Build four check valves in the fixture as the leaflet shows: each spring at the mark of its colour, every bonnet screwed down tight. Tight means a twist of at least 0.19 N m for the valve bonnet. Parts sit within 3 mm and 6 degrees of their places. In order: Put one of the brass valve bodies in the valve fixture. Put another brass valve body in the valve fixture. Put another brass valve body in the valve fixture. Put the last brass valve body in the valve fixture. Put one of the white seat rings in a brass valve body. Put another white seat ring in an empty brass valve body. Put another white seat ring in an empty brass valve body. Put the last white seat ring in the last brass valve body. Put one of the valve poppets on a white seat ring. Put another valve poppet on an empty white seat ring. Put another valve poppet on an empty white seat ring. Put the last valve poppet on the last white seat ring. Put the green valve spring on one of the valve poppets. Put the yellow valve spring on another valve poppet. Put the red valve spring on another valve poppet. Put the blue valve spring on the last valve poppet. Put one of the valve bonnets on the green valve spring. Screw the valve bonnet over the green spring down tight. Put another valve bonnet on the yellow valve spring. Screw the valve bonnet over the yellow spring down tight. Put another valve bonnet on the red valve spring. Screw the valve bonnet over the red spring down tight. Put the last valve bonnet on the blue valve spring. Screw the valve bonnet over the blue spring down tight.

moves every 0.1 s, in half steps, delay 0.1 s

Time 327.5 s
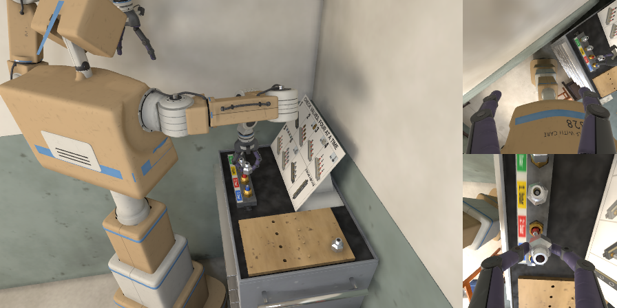C538 R501706487500600500598500517029t500477645i500523646e525612448 L407599527500600500591500458126t500575646i500426647e347537501

R492508503
R497504500
hold
hold
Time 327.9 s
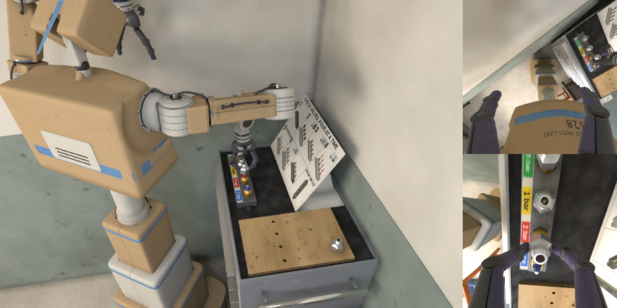C538 R499709490500600500598500518029t500477645i500523646e524614451 L407599526500600500591500458126t500575646i500426647e347537501

hold
R496496498500498500500
R498508497
R496528495
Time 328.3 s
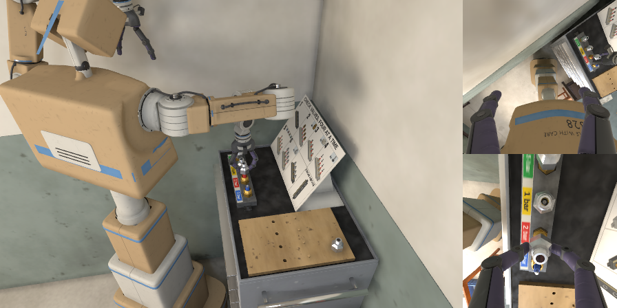C538 R499709490500600500598501518029t500477645i500523646e524614451 L407599527500600500591500458126t500575646i500426647e347537501

R496534495
R496524498
R497512500
R497506500
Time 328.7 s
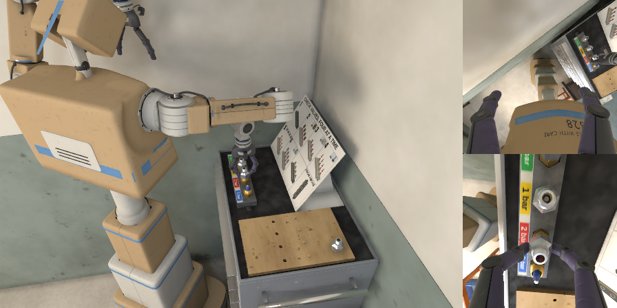C538 R499715489499600500598501519029t500477645i500523646e524617452 L407599526500600500591500458126t500575646i500426647e347537501

R496502498
hold
R497498500
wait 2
R497498500500548500500
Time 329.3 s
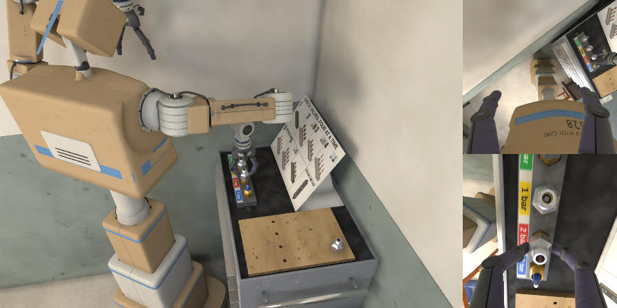C538 R499716489499600500598501519029t500478645i500523646e524618452 L407599526500600500591500458126t500575646i500426647e347537501

R497498500500598500500
R497498500499620498500
R497498500499620498500
R497498500500620500500
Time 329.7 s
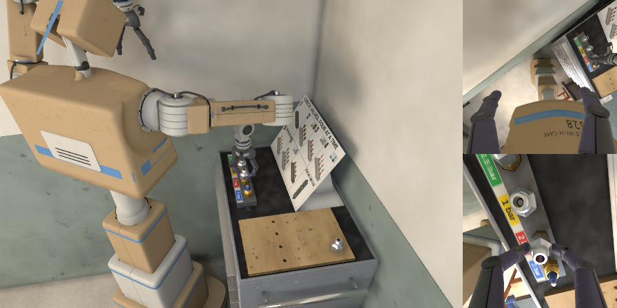C538 R499716489499600500597501475029t500478645i500523646e523620451 L407599526500600500591500458126t500575646i500426647e348537501

R497498500502624499500e499510496
R499498498500624500500
R499498498500622500500
R498498497500622500500
